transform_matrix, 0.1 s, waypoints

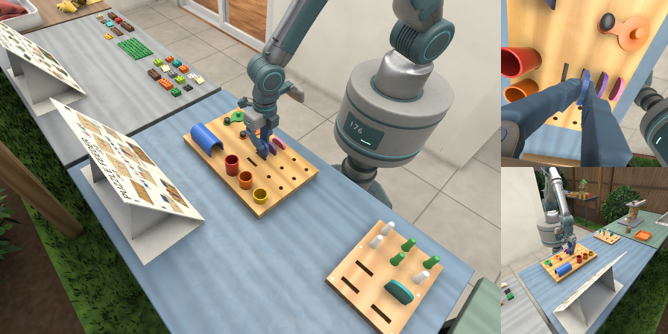R 515 -139 85, -1 2 -100, -100 1 1, 7. Base. Camera 948 294 729, -42 -47 -78, -76 65 1
matrix: -0.005 -1.000 -0.010 0.515 -1.000 0.005 0.015 -0.139 -0.015 0.010 -1.000 0.085; gripper: 0.007
base: 0.000 0.000 0.000

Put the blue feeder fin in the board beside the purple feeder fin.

matrix: -0.006 -1.000 -0.010 0.516 -1.000 0.005 0.016 -0.138 -0.015 0.010 -1.000 0.081; gripper: 0.004
base: -0.001 0.000 0.000
